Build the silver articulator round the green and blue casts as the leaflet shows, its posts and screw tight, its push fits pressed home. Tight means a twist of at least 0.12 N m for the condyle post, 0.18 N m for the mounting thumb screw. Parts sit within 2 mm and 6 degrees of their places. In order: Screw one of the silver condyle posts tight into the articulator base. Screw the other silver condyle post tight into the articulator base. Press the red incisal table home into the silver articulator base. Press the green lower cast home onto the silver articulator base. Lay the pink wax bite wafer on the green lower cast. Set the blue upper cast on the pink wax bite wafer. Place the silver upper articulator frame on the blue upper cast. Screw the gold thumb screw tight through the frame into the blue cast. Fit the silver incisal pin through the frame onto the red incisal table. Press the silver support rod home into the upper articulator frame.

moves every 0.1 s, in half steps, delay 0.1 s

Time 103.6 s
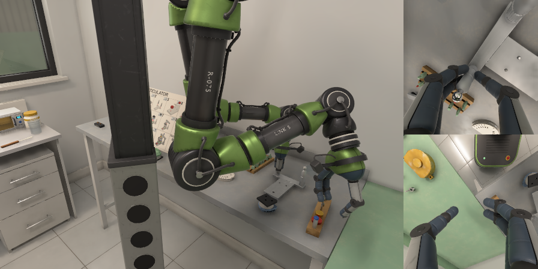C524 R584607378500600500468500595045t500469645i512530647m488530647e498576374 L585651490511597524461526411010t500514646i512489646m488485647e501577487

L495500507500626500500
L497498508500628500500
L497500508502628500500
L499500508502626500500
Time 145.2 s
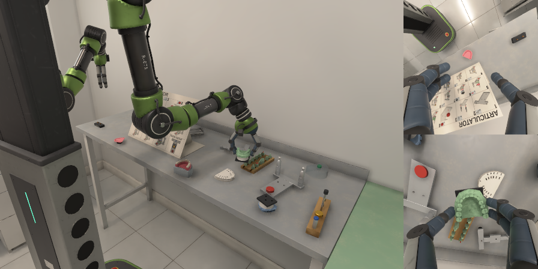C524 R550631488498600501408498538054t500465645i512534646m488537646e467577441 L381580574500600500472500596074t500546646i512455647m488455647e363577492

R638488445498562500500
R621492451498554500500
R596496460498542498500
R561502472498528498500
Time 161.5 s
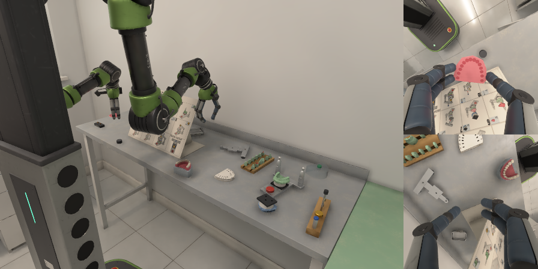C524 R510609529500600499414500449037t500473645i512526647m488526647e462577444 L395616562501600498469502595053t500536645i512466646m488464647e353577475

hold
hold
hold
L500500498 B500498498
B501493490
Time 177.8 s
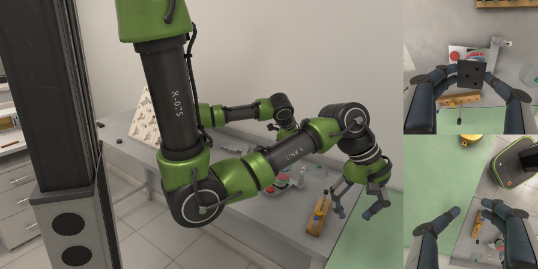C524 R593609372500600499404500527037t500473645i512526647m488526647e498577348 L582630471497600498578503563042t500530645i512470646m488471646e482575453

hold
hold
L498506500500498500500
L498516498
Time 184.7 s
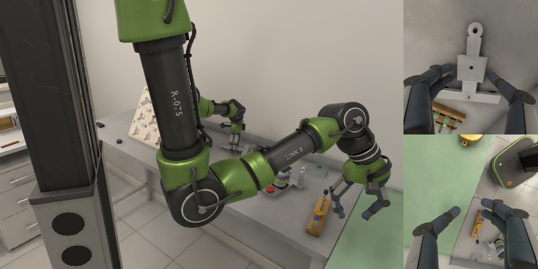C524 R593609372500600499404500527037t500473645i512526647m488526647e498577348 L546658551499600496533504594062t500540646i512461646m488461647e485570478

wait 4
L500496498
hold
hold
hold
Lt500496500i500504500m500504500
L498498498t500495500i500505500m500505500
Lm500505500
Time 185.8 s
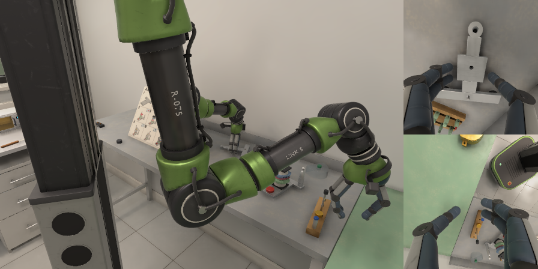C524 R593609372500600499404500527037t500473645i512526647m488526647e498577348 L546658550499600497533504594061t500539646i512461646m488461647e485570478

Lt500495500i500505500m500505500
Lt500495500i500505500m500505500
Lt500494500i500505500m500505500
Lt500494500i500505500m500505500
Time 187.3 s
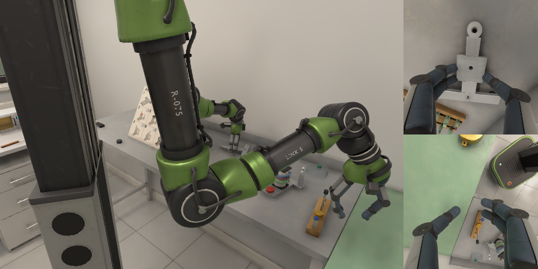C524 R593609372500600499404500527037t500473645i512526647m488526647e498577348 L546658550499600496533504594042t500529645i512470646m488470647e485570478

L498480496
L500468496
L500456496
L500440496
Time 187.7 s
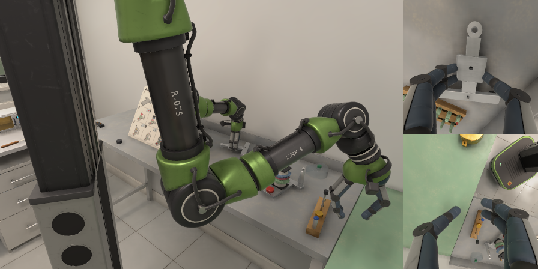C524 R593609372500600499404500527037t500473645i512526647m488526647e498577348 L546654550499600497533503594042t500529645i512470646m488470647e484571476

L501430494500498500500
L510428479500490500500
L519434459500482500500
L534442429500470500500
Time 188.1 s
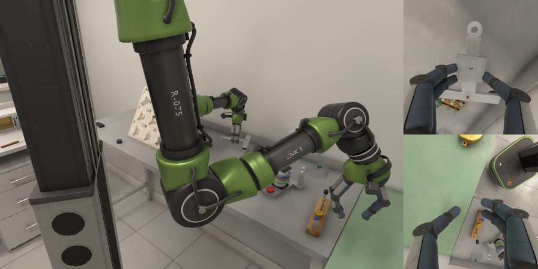C524 R593609372500600499404500527037t500473645i512526647m488526647e498577348 L547643548499600497530503595041t500528645i512470646m488470647e482572474

L545448406500460500500
L555456387500450500500
L560458376500444500500
L563460372500442500500
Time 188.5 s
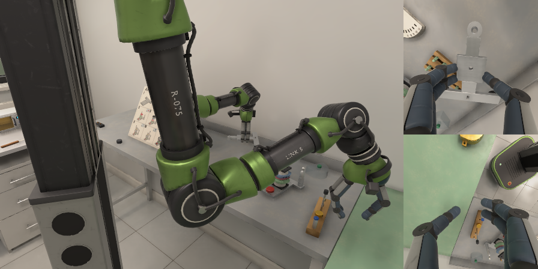C524 R593609372500600499404500527037t500473645i512526647m488526647e498577348 L556634532500600497506503600041t500528645i512470646m488470647e482573468

L563462370498442500500
L563466370498442500500
L559470368498442500500
L557476368498444500500t500473490m500524492
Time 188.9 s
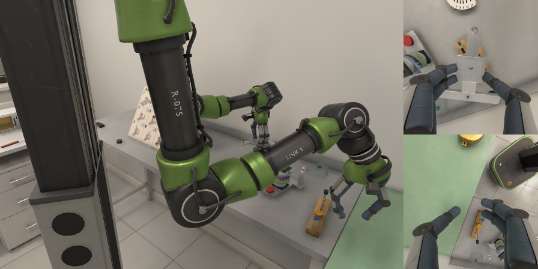C524 R593609372500600499404500527037t500473645i512526647m488526647e498577348 L567628510502600497471503596041t500528645i512470646m488470647e489572463

L549484371498446500500
L539496387498454500500
L529502408498462500500
L519506439496476500500
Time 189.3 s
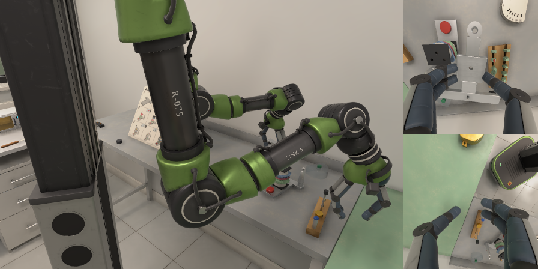C524 R593609372500600499404500527037t500473645i512526647m488526647e498577348 L576626488503600498443503582041t500529645i512470646m488470647e498569459

L510506467496486500500
hold
L500500496
L498498498500500500500
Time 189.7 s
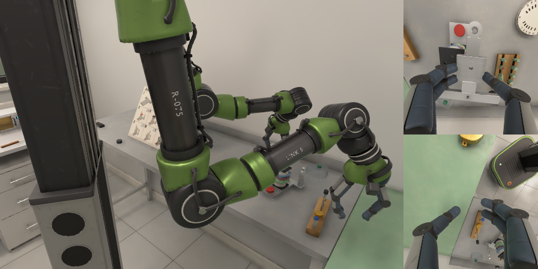C524 R593609372500600499404500527037t500473645i512526647m488526647e498577348 L578628482503600497436504577041t500529645i512470646m488470647e502567458

hold
hold
L503498492
L508498485500500498500
L517498472
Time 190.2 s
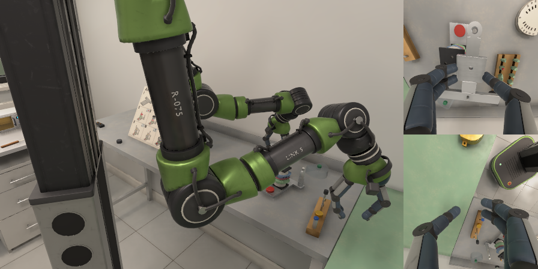C524 R593609372500600499404500527037t500473645i512526647m488526647e498577348 L578628482503600497436504577041t500529645i512470646m488470647e502567457

L523500461502502496500
L523506459
L520514463
L513520476
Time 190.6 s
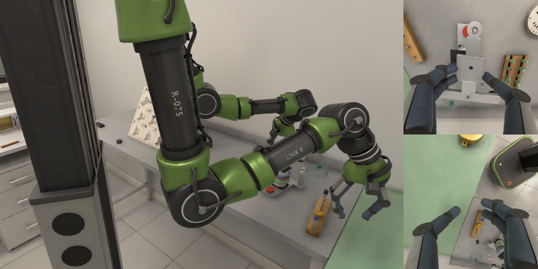C524 R593609372500600499404500527037t500473645i512526647m488526647e498577348 L582629476504600497437505577041t500529645i512470646m488470647e504566456

L505524487
L500520496500500498500
L498512498
hold
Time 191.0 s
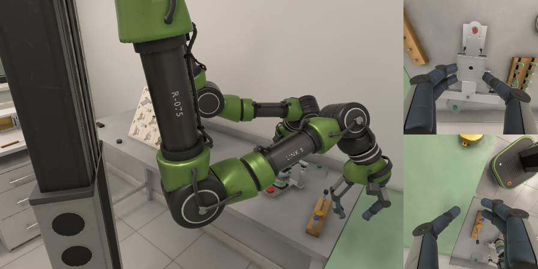C524 R593609372500600499404500527037t500473645i512526647m488526647e498577348 L584633473504600498437505577041t500529645i512470646m488470647e506565455

hold
hold
hold
L498500500
hold
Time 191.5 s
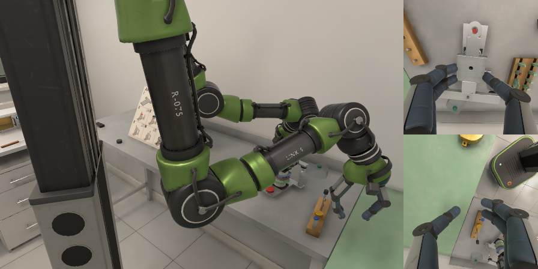C524 R593609372500600499404500527037t500473645i512526647m488526647e498577348 L584634473505600497437505577041t500529645i512470646m488470647e506565455

L498502500
L498504500
L498506500
L498504500
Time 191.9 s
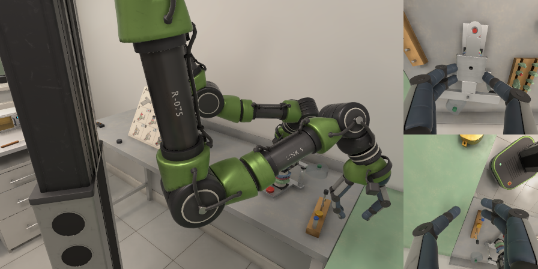C524 R593609372500600499404500527037t500473645i512526647m488526647e498577348 L584635473505600497437505577041t500529645i512470646m488470647e506565455

L498504500
hold
hold
hold
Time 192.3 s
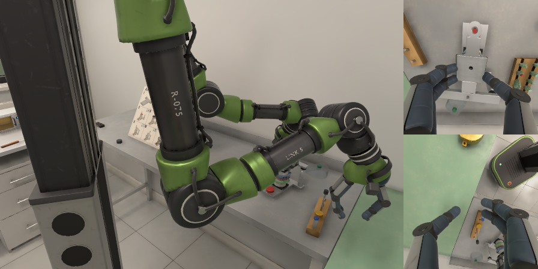C524 R593609372500600499404500527037t500473645i512526647m488526647e498577348 L584635473505600498437505577041t500529645i512470646m488470647e507565455

L498498500
Lt500473491i500524492m500525492
hold
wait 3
L498498500
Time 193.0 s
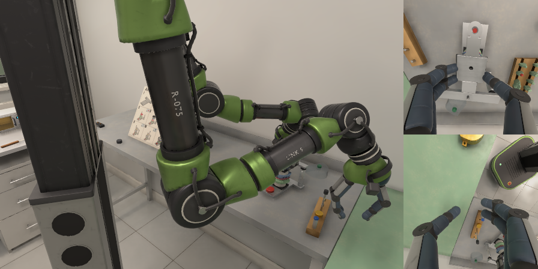C524 R593609372500600499404500527037t500473645i512526647m488526647e498577348 L584635473505600497437505577042t500529645i512470646m488470647e507565455

hold
Lt500481494i500517495m500518495
L498502498t500494499i500505499m500505499
L498504498t500501500i500499500m500499500
Lt500502500i500498500m500498500
Lt500503500i500497500m500497500
Lt500504500i500496500m500496500
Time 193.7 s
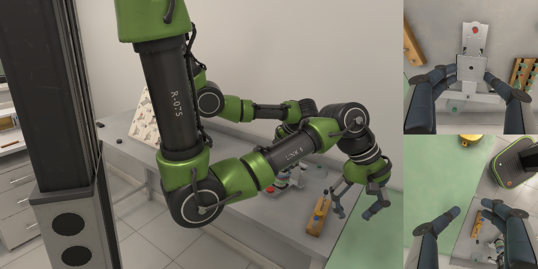C524 R593609372500600499404500527037t500473645i512526647m488526647e498577348 L584635473505600498437505577046t500531645i512468646m488468647e507565455

Lt500506500i500495500m500495500
Lt500506501m500497500
Lt500504501i500499501
Lt500501501
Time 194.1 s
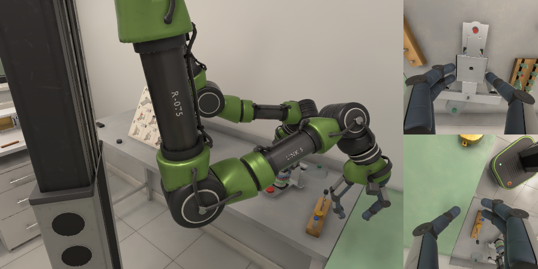C524 R593609372500600499404500527037t500473645i512526647m488526647e498577348 L584636473505600498437505577056t500537645i512464646m488464647e507565455

Lt500499500i500501500
hold
hold
L496500500
hold
hold
L498498500
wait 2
R502502514 L498490500
R504508532500500502500 L498480500
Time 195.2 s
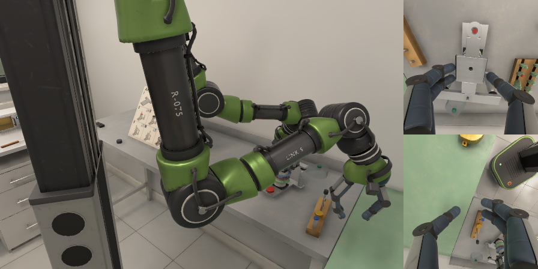C524 R593609372500600499404500527037t500473645i512526647m488526647e498577348 L584636473505600497437505577056t500537646i512464646m488464647e507565455

R509516561 L496466500500502500500
R514524585502502504500 L490454501500504500500
R519532610503502506500 L474450501500514502500
R521536626503502506500 L452452502502526502500
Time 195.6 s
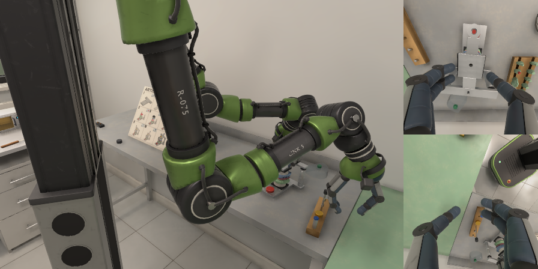C524 R595612381498600500404499527037t500473645i512526647m488526647e502576351 L583631473505600498437505578056t500537646i512464646m488464647e505565455

R522538636503502506500 L424464503504544502500
R522538636505504505500 L400476504504558503500
R521538626505502505500 L382484504504570503500
R519536610503502506500 L374490505504574503500
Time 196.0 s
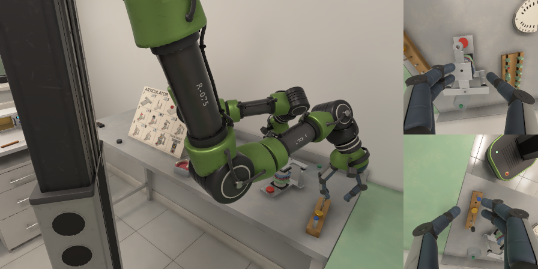C524 R599619404494600501404494529037t500473645i512526647m488526647e513572361 L572624474504600498457503590056t500537646i512464646m488464647e491572453

R514530585502502504500 L382492504504570503500
R509524557 L398494504504560503500
R504516530 L428496503502544504500
R501508512502500500500 L454498500502528502500
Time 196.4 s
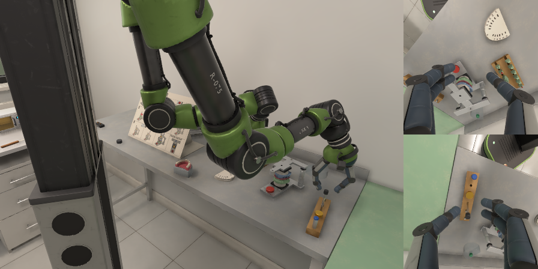C524 R602625421491600502405491530037t500473645i512526647m488526647e522567371 L552623475501600499497501600056t500537646i512464646m488464647e466577452

L478498499
L490498497
hold
hold
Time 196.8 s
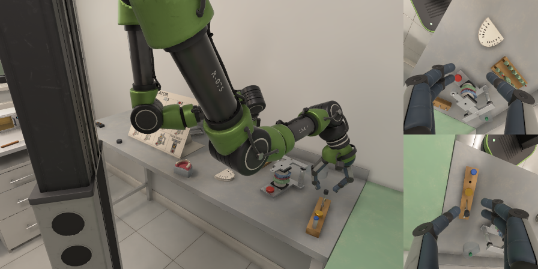C524 R603626423491600503405491530037t500473645i512526647m488526647e523566373 L546622475500600500509500600056t500537646i512464646m488464647e459578451

hold
hold
L498500498
hold
R498498498 L500500496
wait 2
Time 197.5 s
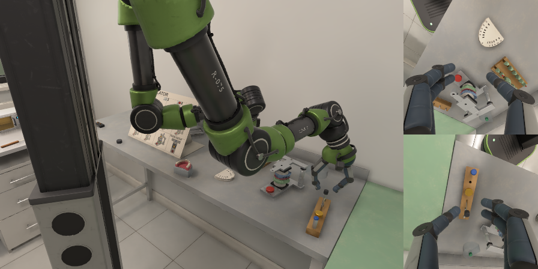C524 R603626422491600503405491530037t500473645i512526647m488526647e523566372 L546623475500600500509500600056t500537646i512464646m488464647e459578451

hold
R496508497
R496518497
R493536495500498500500
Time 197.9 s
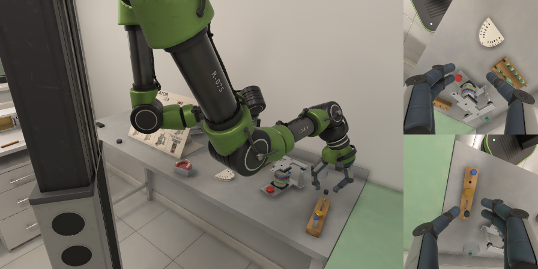C524 R602626422491600503405491530037t500473645i512526647m488526647e523566372 L546623474500600500509500600056t500537646i512464646m488464647e459578451

R494552497
R496566497
R498572498
R498572498
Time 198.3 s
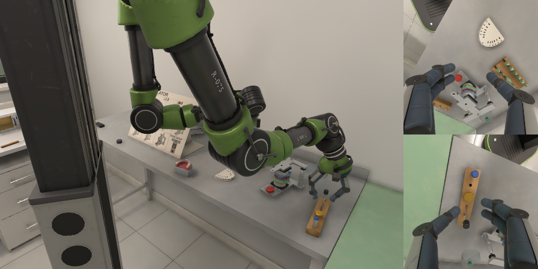C524 R602636422491600503405491529037t500473645i512526647m488526647e523566372 L546623474500600500509500600056t500537646i512464646m488464647e459578451

R498572498
R498562498
R498550498
R498534498
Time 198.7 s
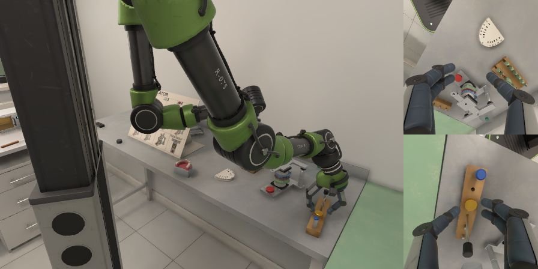C524 R602648422491600502405491529037t500473645i512526647m488526647e525564374 L546623474500600500509500600056t500537646i512464646m488464647e459578451

R498520498
hold
R498502498
hold
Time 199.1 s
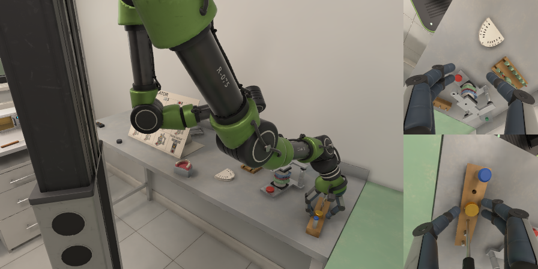C524 R602652422491600503405491529037t500473645i512526647m488526647e527563376 L546623474500600500509500600056t500537646i512464646m488464647e459578451

hold
R498498498
Rt500504500i500496500m500495500
Rt500505500i500495500
Ri500495500m500494500
Rt500505500i500495500m500494500
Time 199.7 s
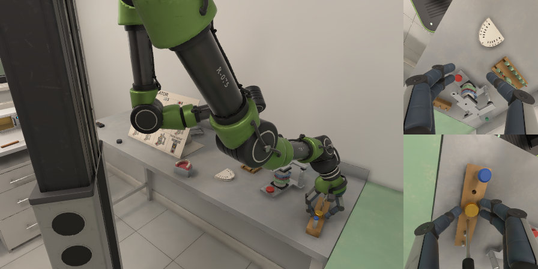C524 R602652422491600503405491529029t500476645i512523647m488522647e526563376 L546623474500600500509500600056t500537646i512464646m488464647e459578451

Rt500505500i500495500m500494500
Rt500505500i500495500m500494500
Rt500505500i500495500m500494500
Rt500499500i500495500m500499499
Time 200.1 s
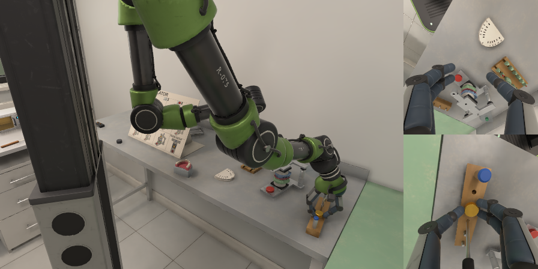C524 R602652422491600503405491529020t500481646i512518647m488517647e526563376 L546623474500600500509500600056t500537646i512464646m488464647e459578451

Rt500501500i500499500m500497499
Rt500505498i500498499m500495498
Rt500509497i500496498m500493498
Rt500508497i500496498m500494498
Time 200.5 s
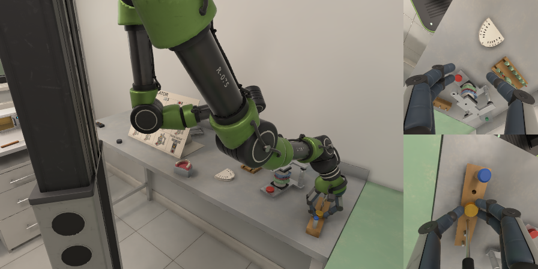C524 R602652422491600503405491529019t500481646i512516647m488517647e526563376 L546623474500600500509500600056t500537646i512464646m488464647e459578451

hold
Rm500493498
hold
hold
R498496498
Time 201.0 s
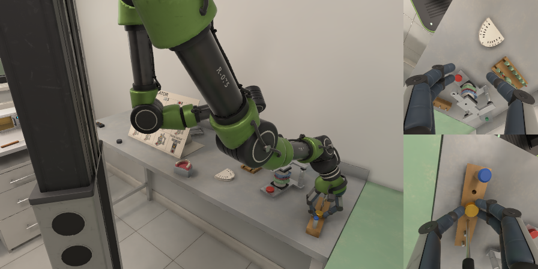C524 R602652422491600503405491529018t500482645i512516646m488517647e526563376 L546623474500600500509500600056t500537646i512464646m488464647e459578451

R498492498
R498486498
R498480498
R498468498
R498456498
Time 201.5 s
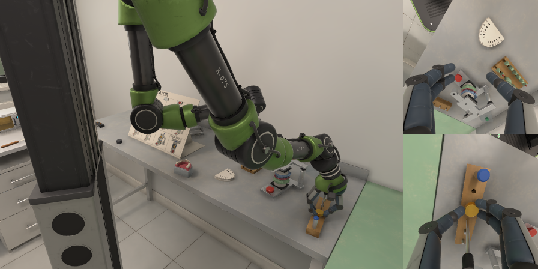C524 R602651422491600503405491529018t500482645i512516646m488517647e526564375 L546623474500600500509500600056t500537646i512464646m488464647e459578451

R498442498
R498432498
R500424498
R500422498
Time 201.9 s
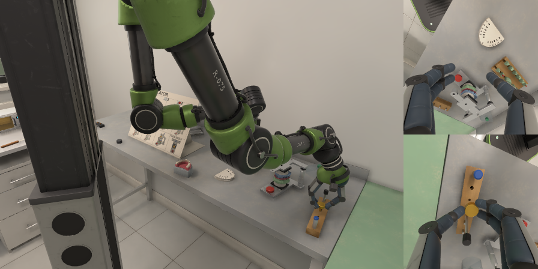C524 R602641422491600503405491529018t500482645i512516646m488517647e523566373 L546623474500600500509500600056t500537646i512464646m488464647e459578451

R500422498500498502500t500507498i500495499
R503424494500492502500t500508497i500494498m500492497
R512434484500480500500m500491497
R521448475500468500500
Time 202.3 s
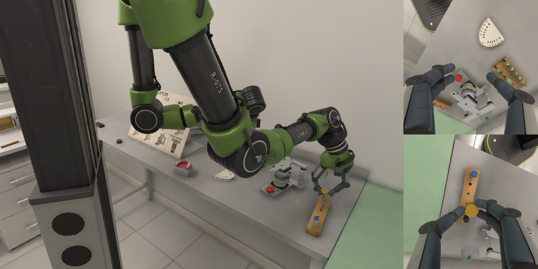C524 R602628422491600503404491528018t500482645i512516646m488517647e522567372 L546623474500600500509500600056t500537646i512464646m488464647e459578451

R528466468500458500500
R532478464500452500500
R528488468500458500500
R521494475500468500500
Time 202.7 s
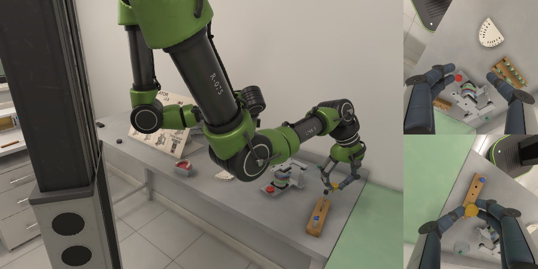C524 R607621417490600501401490505017t500482645i512516646m488516647e523567369 L546623474500600500509500600056t500537646i512464646m488464647e459578451

R510496487
hold
hold
hold
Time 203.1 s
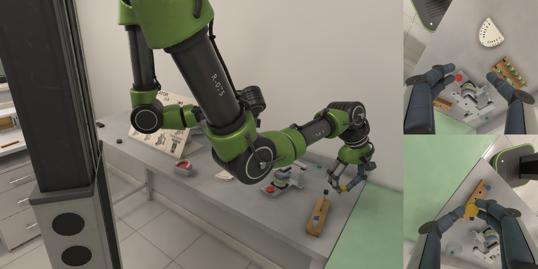C524 R610620414490600499401490491017t500482645i512516646m488516647e524567367 L546623474500600500509500600056t500537646i512464646m488464647e459578451

hold
B499506500
B497516500
B494527499
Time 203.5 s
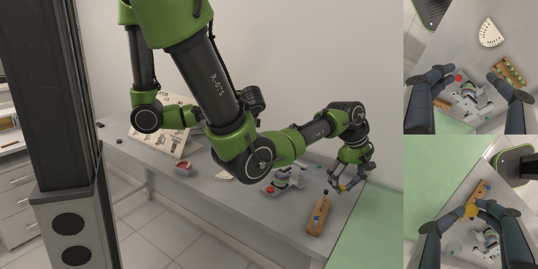C524 R609620414490600499401490491017t500482645i512516646m488516647e523567368 L546622475500600500509500600056t500537646i512464646m488464647e458578452

B492537499
B490546499
R495496507 B489553499
B488557499
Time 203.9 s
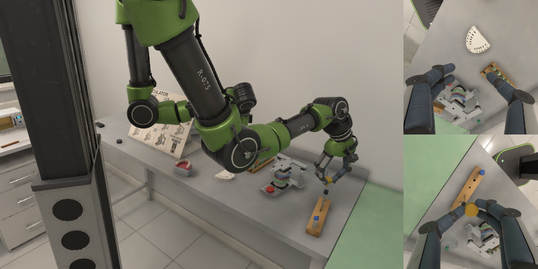C524 R603620427490600499401490491017t500482645i512516646m488516647e516567382 L539622488500600501509499600056t500537646i512464646m488464647e451578466

B487559499
B487559499
B488558499
B489554499
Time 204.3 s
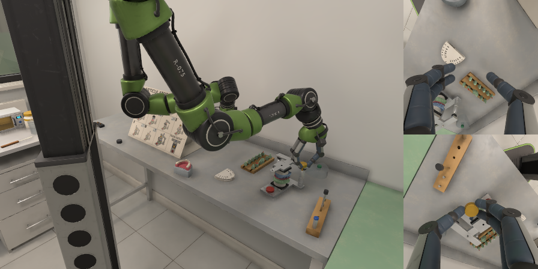C524 R591620451490600499401490492017t500482645i512516646m488516647e505567404 L528623512500600500510500600056t500537646i512464646m488464647e440578489

B490548499
B492540499
B494530500
B496519500
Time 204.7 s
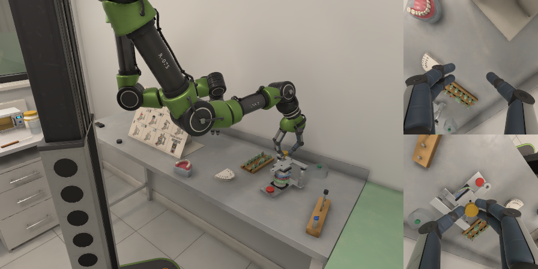C524 R581620470491600499401490492017t500482645i512516646m488516647e496567424 L518623532500600500510500599056t500537646i512464646m488464647e431578508

L501498492 B498508500
hold
hold
hold
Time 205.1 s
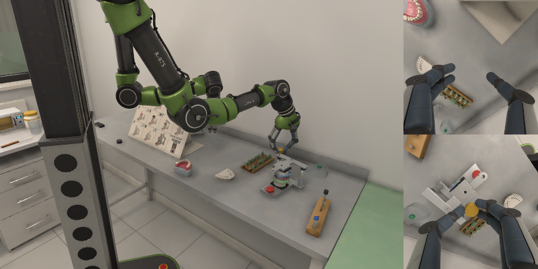C524 R579620474490600499401490492017t500482645i512516646m488516647e493567428 L517623536500600500510500599056t500537646i512464646m488464647e429578513

hold
hold
R500498498500494500500
R505502489500486498500
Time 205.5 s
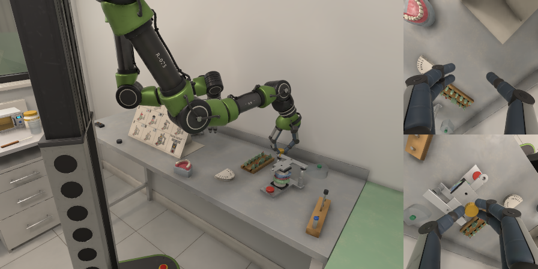C524 R579620474490600499401490492017t500482645i512516646m488516647e493567428 L517623535500600500510500599056t500537646i512464646m488464647e429578513

R508512483500482498500
R508522481500480500500
R505528487500484500500
R501530494
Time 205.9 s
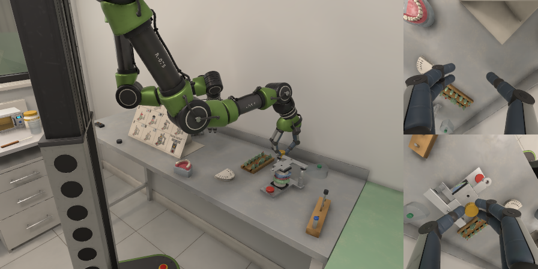C524 R581622472491600498402491483017t500482645i512516646m488516647e493567427 L517623535500600500510500599056t500537646i512464646m488464647e429578513

R498524498
R498516500
hold
hold
